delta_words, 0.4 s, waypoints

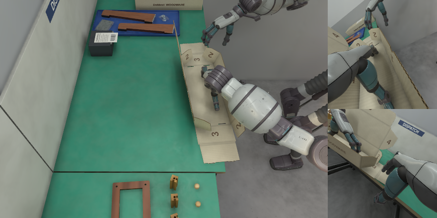R 266 946 1130, -25 95 -18, -91 -29 -28, 94, tips 21 0 153, 30 115 155, 6 115 154. L 216 986 819, 4 100 0, 14 -1 -99, 119, tips 22 42 132, 31 -157 132, 5 -160 131. Base. Camera 1790, 0 80 59, 100 0 0

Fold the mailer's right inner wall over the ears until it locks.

R right 42 away 12 tipaway 2 cw 5 tipleft 6 close 1t501500500i500500499 L right 41 down 1 cw 4 tipright 1t499503498i499498499m500500500 B500500500
